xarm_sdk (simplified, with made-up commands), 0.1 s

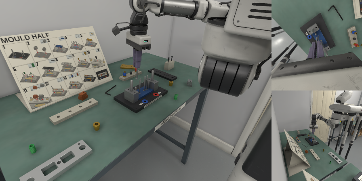R 577 -48 172, 0 0 -100, 96 -27 0, 5. Base. Camera 138 403 418, 60 -62 -51, -70 -71 4
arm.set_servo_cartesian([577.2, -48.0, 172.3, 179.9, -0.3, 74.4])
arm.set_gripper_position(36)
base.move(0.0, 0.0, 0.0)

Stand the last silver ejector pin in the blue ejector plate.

arm.set_servo_cartesian([575.2, -53.6, 122.8, 180.0, -0.1, 74.5])
arm.set_gripper_position(3)
base.move(0.1, 0.0, 0.0)
